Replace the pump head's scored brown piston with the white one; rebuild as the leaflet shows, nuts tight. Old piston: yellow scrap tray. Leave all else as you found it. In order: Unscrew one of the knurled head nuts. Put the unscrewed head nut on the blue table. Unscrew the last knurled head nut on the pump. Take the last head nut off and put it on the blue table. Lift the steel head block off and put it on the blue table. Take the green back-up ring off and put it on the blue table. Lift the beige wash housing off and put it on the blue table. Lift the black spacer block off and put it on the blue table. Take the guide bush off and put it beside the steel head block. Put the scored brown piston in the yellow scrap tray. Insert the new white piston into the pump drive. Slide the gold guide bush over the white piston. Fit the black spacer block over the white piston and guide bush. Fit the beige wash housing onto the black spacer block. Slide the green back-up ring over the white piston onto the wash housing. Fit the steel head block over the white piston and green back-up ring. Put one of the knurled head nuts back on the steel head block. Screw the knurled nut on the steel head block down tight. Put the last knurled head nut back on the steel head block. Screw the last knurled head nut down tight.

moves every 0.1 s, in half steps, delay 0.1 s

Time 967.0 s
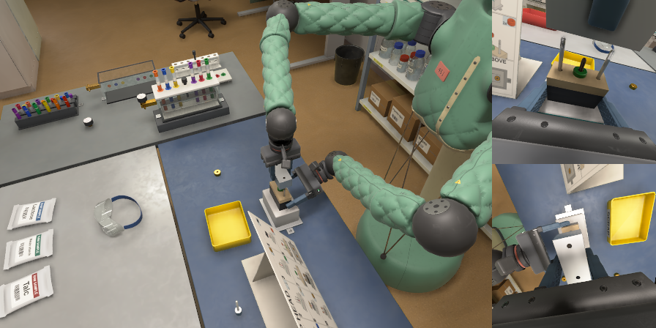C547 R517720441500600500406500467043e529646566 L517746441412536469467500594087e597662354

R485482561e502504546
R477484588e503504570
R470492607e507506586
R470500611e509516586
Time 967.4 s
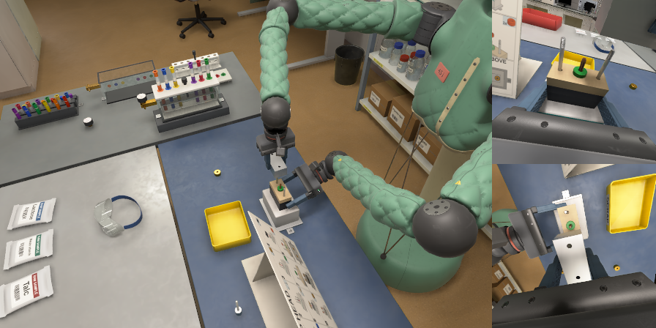C547 R512718457500600500406500467043e531644582 L517746441412536469467500594087e597662354

R472512608e512518583
R472528604e514524579
R475550594e511538563
R478564578e508546548
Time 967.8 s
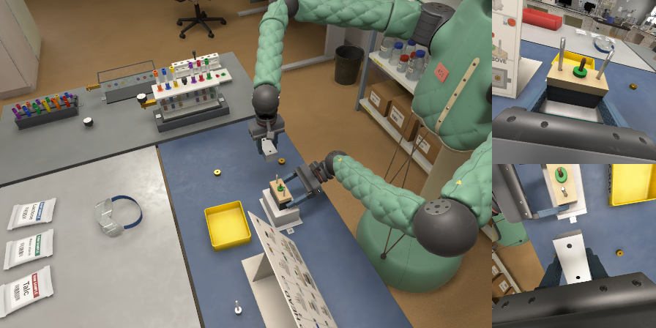C547 R506724476500600500406500467043e533647596 L517746441412536469467500594087e597663354

R487584561e504552530
R491596545e501558512
R496602528e498558498
R499600514e495560484
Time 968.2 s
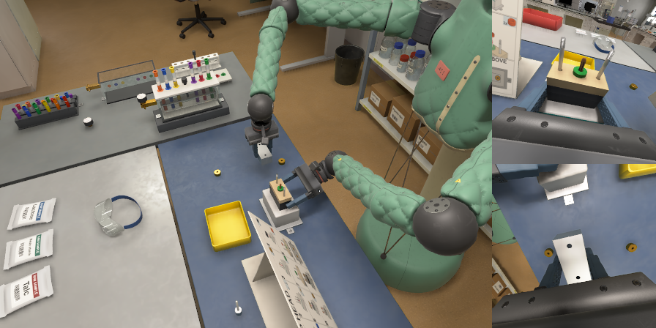C547 R503746488500600500406500467043e535658606 L517746441412536469466500594087e597662354

R501592508e494558480
R500572504e494548478
R502548500e494534476
R504534500e494526478
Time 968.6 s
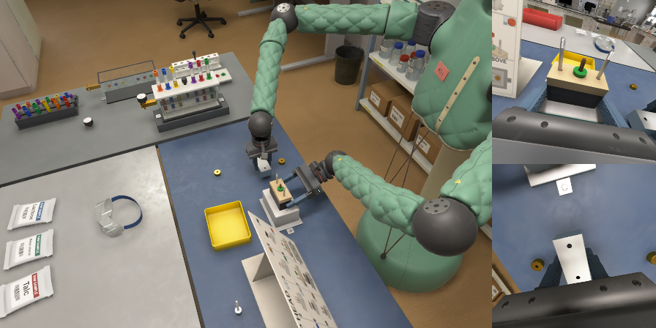C547 R502762489500600500406500467043e535665605 L517746441412536468466500594087e597662354

R502510498e494514480
R502500500e497514486
R504496502e497510488
Re497510486
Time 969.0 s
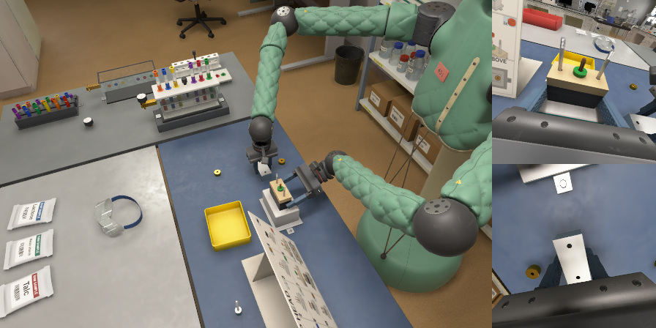C547 R502766489500600500406500467043e535668604 L517746441412536469466500594087e597663354

hold
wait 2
R502488502
hold
hold
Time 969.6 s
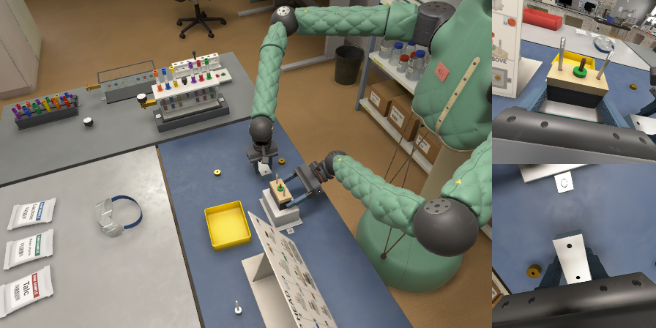C547 R503766489500600500406500467043e535668604 L517746441412536469466500594087e597662354

hold
R502488502
hold
hold
R502490500
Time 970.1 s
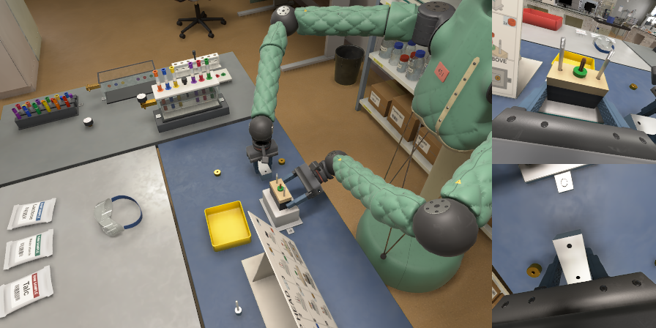C547 R503765489500600500406500467043e535668605 L517746441412536469466500594087e597662354

hold
R502500500500500500511
hold
hold
hold
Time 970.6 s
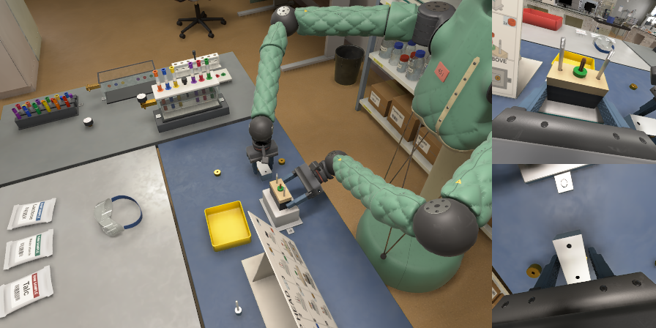C547 R503765489500600500406500467054e535668605 L517746441412536469466500594087e597662354

R502490500
R502474500
R500446500
R500416500e498466500 Le496506506
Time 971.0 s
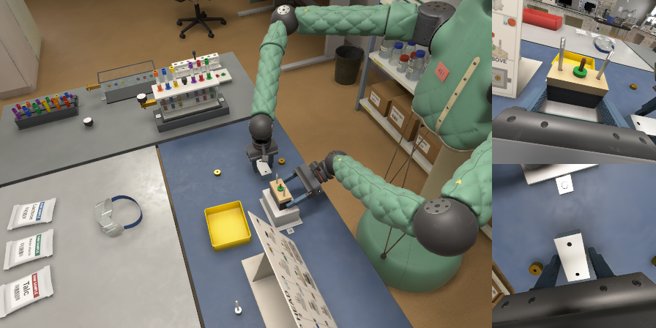C547 R503762489500600500406500467054e535667605 L517746441412536469466500594087e597662354

R502394498e500454500 Le496506504
R506388494e500450498
R507388483
R508388471
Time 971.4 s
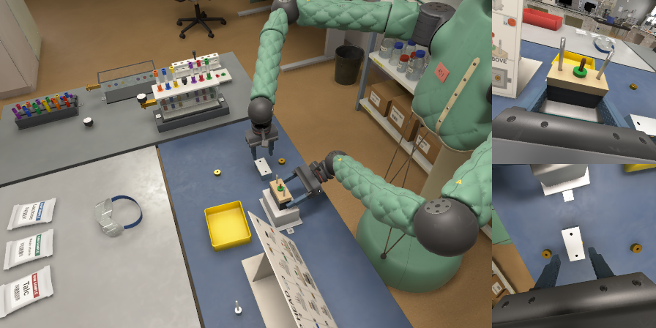C547 R503742488500600500406500467054e535658607 L517746441412536469466500594087e597663354

R515400459
R520406442e486464443
R524424426e482468425
R527440412e481474411
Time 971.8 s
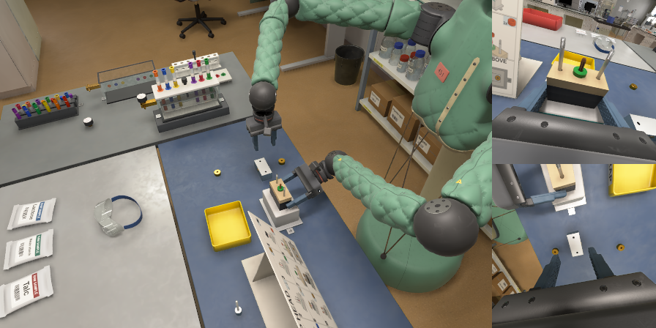C547 R506722478500600500406500467054e534648602 L517746441412536469466500594087e597663354

R530462401e480492399
R532476395e482498395
R532494399e484508393
R530504401e488512395
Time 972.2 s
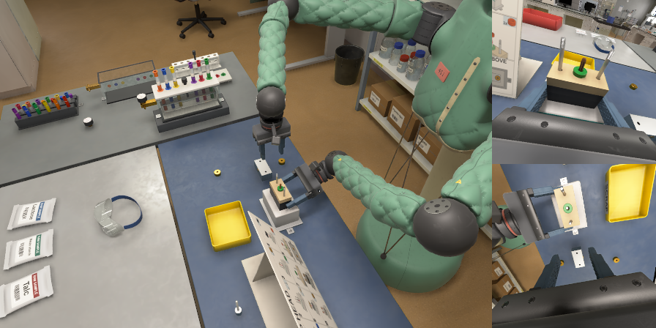C547 R512715458500600500406500467054e531643584 L517746441412536469466500594087e597662354

R526520416e491524408
R521542436e494532426
R513552463e494542450
R507550487e496538472
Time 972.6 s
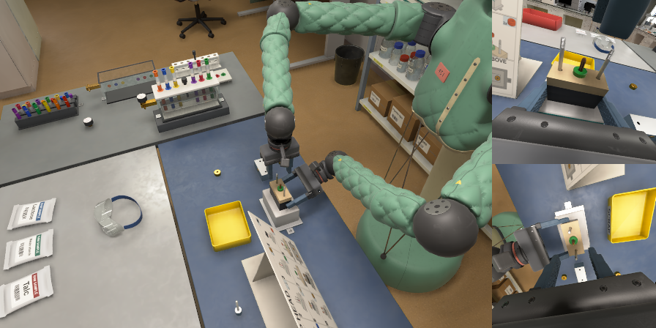C547 R516722442500600500406500467054e530645567 L517746441412536469467500594087e597662355

R502534502e497530486
hold
hold
R502496502
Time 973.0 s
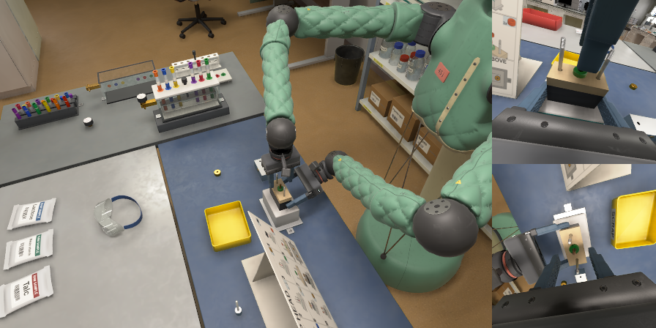C547 R517728441500600500406500467054e529650565 L517746441412536469467500594087e597662354

hold
R502508502500500500482
R500524502
R502536502
R502534502
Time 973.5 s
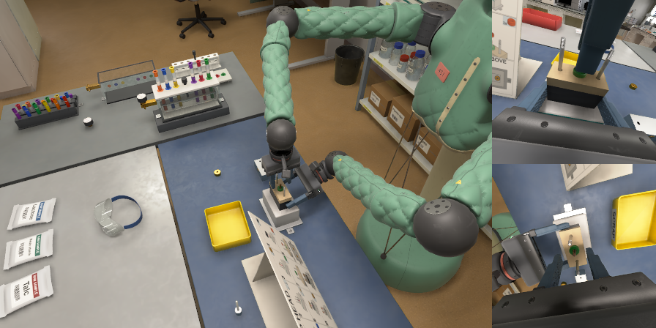C547 R516732441500600500406500467036e529652564 L517746441412536469467500594087e597662354

R502522502
hold
hold
hold
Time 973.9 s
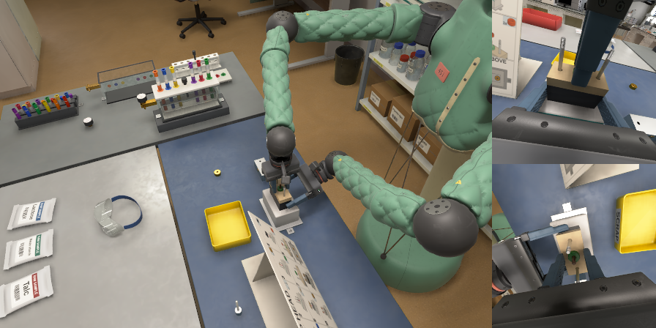C547 R517736440500600500406500467036e529654564 L517746441412536469467500594087e597662354

hold
R502496502500500500481
hold
hold
hold
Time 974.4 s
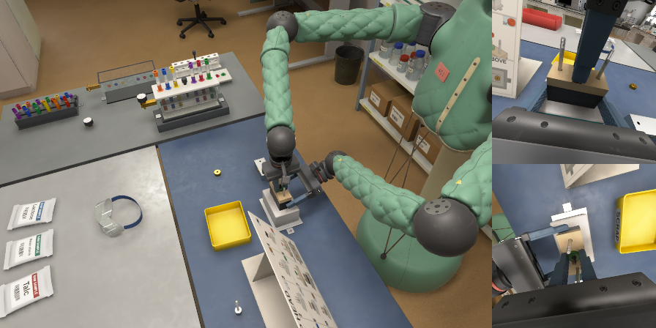C547 R517736440500600500406500467021e529654564 L517746441412536469467500594087e597662354

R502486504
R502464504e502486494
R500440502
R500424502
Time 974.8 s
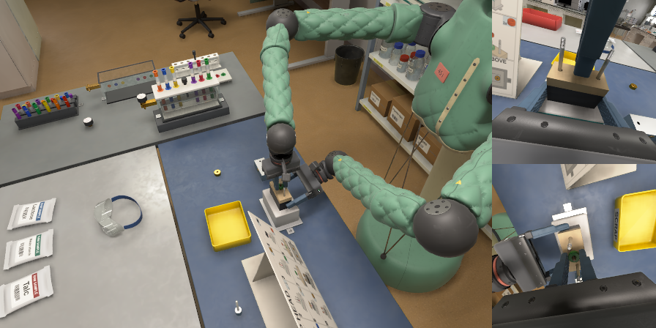C547 R517730440500600500406500467020e529650564 L517746441412536469467500594087e597663354

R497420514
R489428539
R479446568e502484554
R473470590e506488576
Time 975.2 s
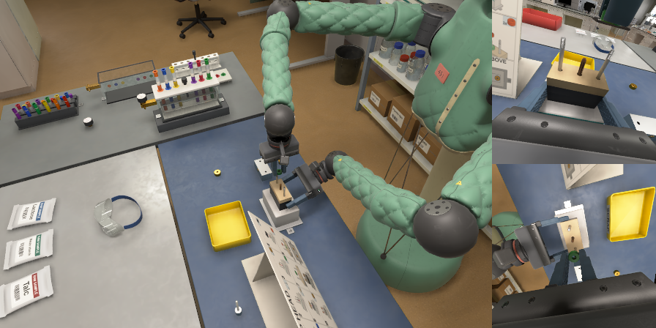C547 R514716447500600500406500467021e530644572 L517746441412536469467500594087e597662354

R466486605
R466498609
R462496611e513514587
R465498613e517512589
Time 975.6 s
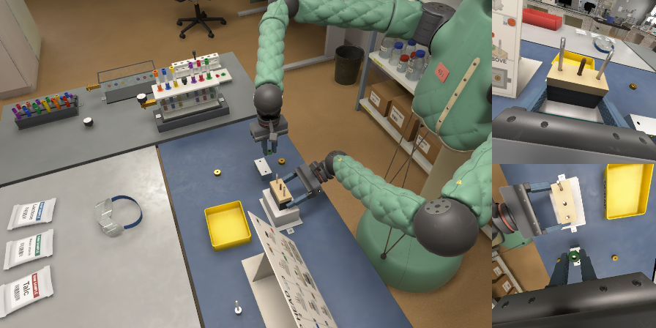C547 R508715466500600500406500467021e532643587 L517746441412536469467500594087e597663354

R464504611e521510587
R466516609e520520577
R466532605e520530571
R469550595e519534563
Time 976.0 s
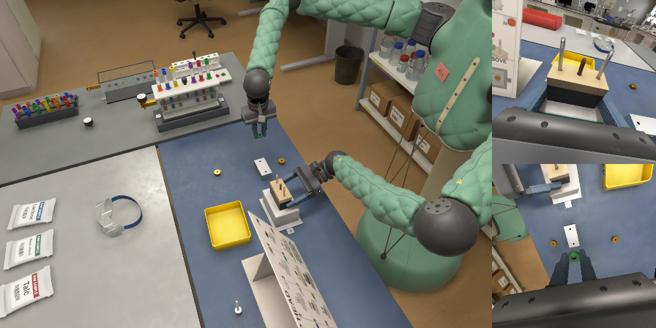C547 R500717488500600500406500467020e536645607 L517746441412536469467500594087e597663354

R474574582e514546547
R481586562e508550531
R487598543e501550510
R492606529
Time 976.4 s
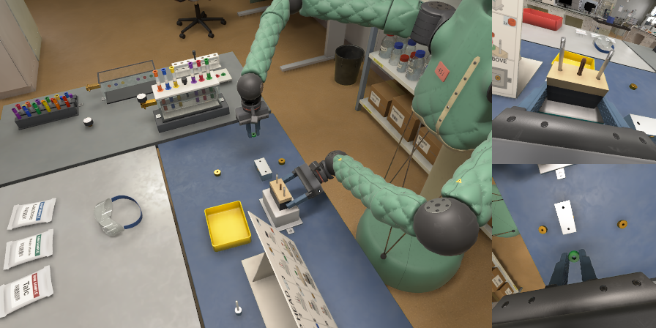C547 R495733504501600500406501467020e540652619 L517746441412536469466500594087e597662354

R495610516
R498610506e490560479
R502600500e490552475
R502580500e492542479
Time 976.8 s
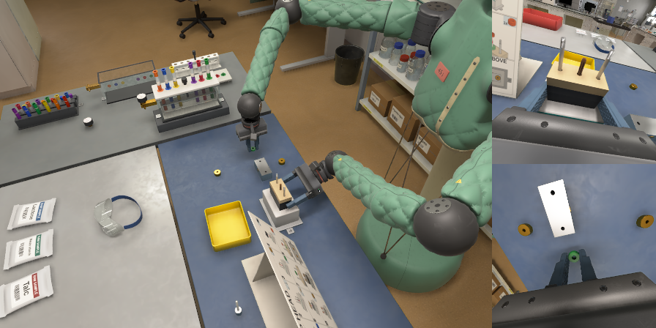C547 R494758507501600500406501467020e540664619 L517746441412536469466500594087e597662354

R504560502e492536479
R502538500
R502520500
R502506500
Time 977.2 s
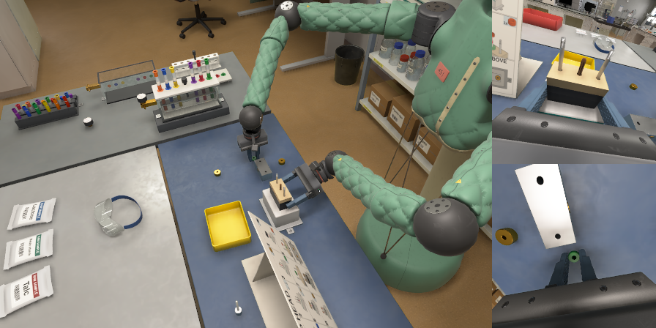C547 R494768507500600500406500467020e539669617 L517746441412536469466500594087e597663354

hold
hold
R502498500
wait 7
R502496500500500500537
hold
hold
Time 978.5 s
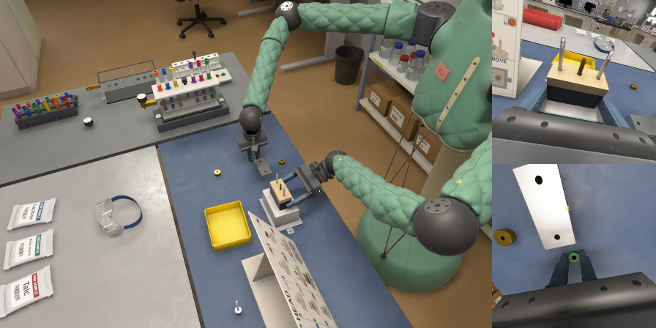C547 R494768507500600500406500467020e539669617 L517746441412536469466500594087e597663354

hold
hold
hold
R502492500
R502474500
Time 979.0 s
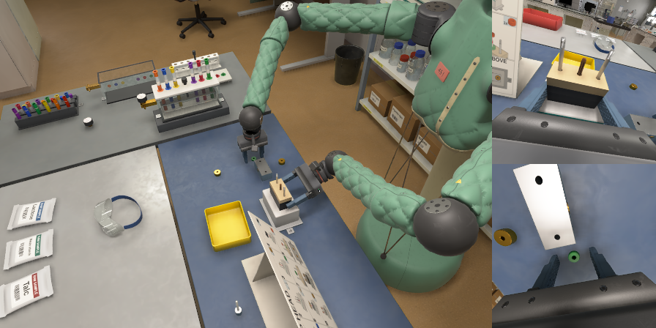C547 R494768507500600500406500467057e539669617 L517746441412536469466500594087e597663354

R502450500
R502420500
R502398500e500460504
R504384496e500450500
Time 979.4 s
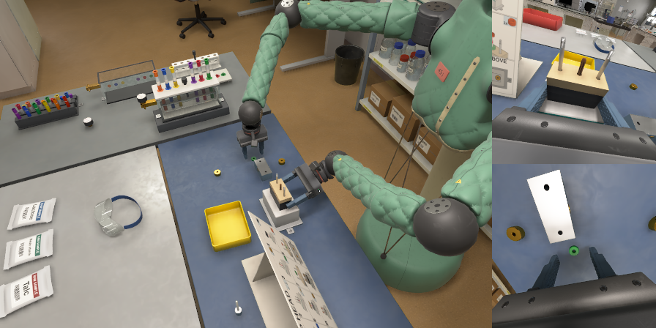C547 R494757507500600500406500467057e540663620 L517746441412536469466500594087e597663354

R505380490e497448492
R510386477500500500500
R513390463
R522402446
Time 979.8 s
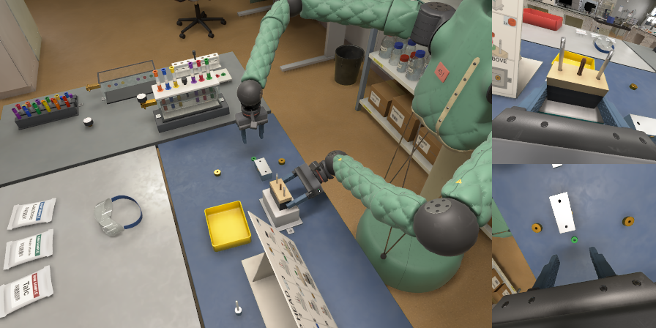C547 R495733504500600500406500467057e540652619 L517746441412536469466500594087e597663354

R527414432e480466443
R531430413e474468424
R534450401e471476410
R538472395e471492404
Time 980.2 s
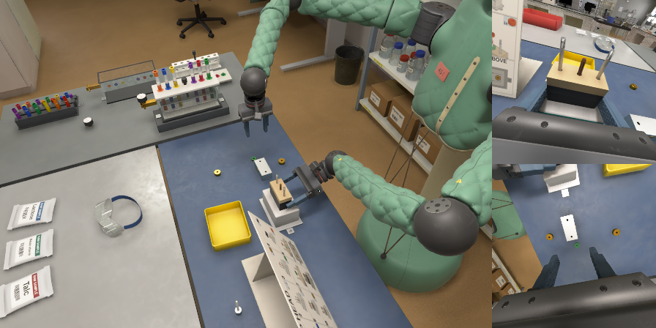C547 R499718491500600500406500467057e538646611 L517746441412536468466500594087e597663354

R540484393e472498400
R540494393e474506396
R540496393e478506393
R538498393e482510393
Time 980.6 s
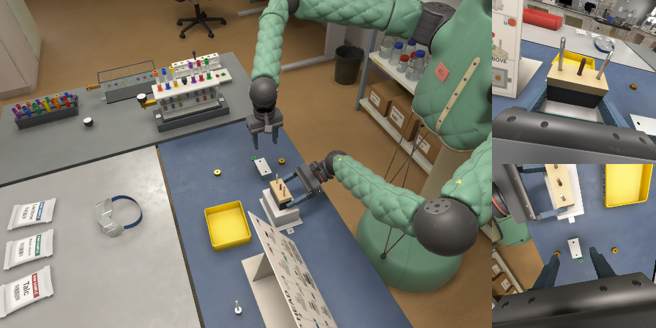C547 R507715469500600500406500467057e533643593 L517746441412536469466500594087e597663354

R540502393e486512393
R535516405e488522401
R532532417e491532408
R520558448e493544436
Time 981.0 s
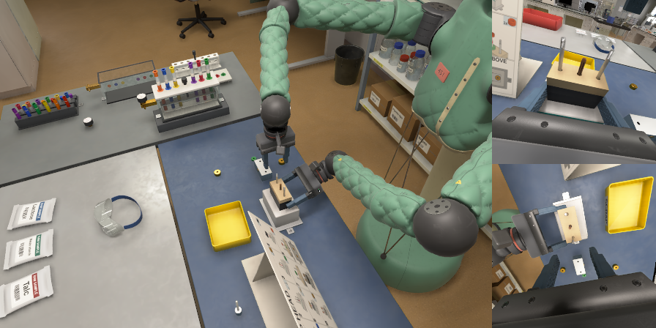C547 R515717446500600500406500467057e529645568 L517746441412536469467500594087e597662355

R510576479e495550464
R502580498e496550480
R500574504
R502554504
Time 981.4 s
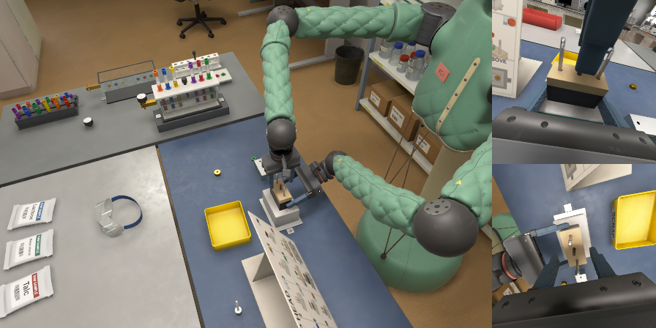C547 R517733440500600500406500467057e529653564 L517746441412536469467500594087e597663354

R502536502
R502514502
hold
hold
